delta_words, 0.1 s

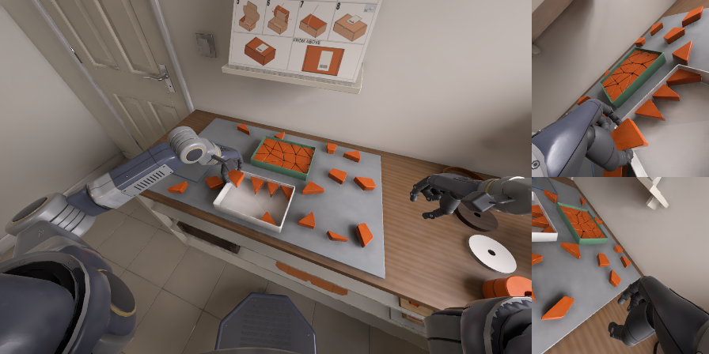R 406 405 240, 0 100 0, -9 0 100, 21, tips 15 21 124, 15 72 126, 6 44 74, -10 40 66, -22 39 59. L -114 480 416, 0 100 0, -52 0 -85, 28, tips 14 -17 124, 15 -74 125, 6 -45 63, -10 -43 56, -22 -42 51. Base. Head 5 50. Camera 576, 0 77 64, 100 0 0

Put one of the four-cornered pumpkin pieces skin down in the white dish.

R right 0 close 1t500500500i500501499m500499500r500500500l500500500 L right 2 down 12 near 1 ccw 1 close 15t501489498i501512498m500500500r500500500l500500500 B500500500
